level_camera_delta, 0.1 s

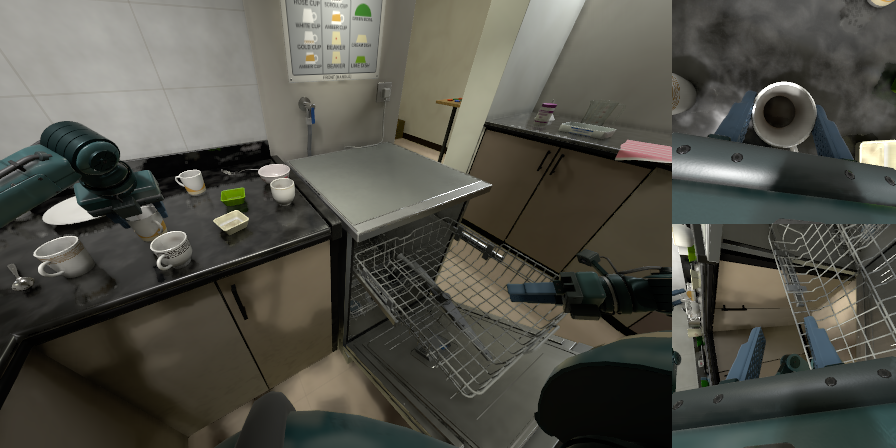R 391 414 299, -79 50 37, 59 79 20, 45. L -433 292 414, -29 87 40, 82 1 58, 60. Base. Head -14 37. Camera 1226, 0 60 80, 100 0 0

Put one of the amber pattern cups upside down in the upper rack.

R473475504509493506500 L504455499501499495495 B500500500 E501500
